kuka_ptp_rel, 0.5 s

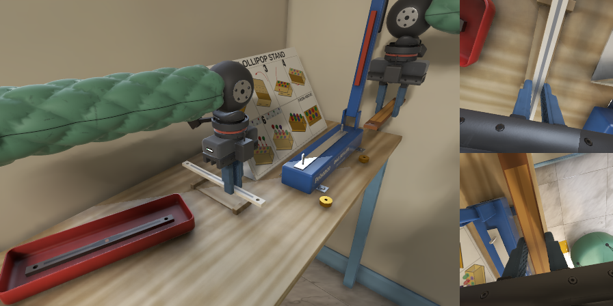R joints 109 42 -108 88 103 -85 93, 877 -268 140, 0 0 -100, -77 -64 0, 27. L joints 92 42 -92 106 90 -89 103, 759 144 50, 0 0 -100, 62 -78 0, 15. Torso joints 455. Camera 304 197 369, 88 -10 -47, -13 -99 -5

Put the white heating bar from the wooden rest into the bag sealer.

R: PTP_REL {A1 0.12, A2 -0.06, A3 0.06, A4 -0.12, A5 0.12, A6 -0.18, A7 -0.06}
R: GRIP(0.0)
L: PTP_REL {A1 4.12, A2 -2.35, A3 2.43, A4 4.35, A5 4.71, A6 -3.24, A7 0.61}
L: GRIP(0.0)
SET_torso({t1 -2.5})
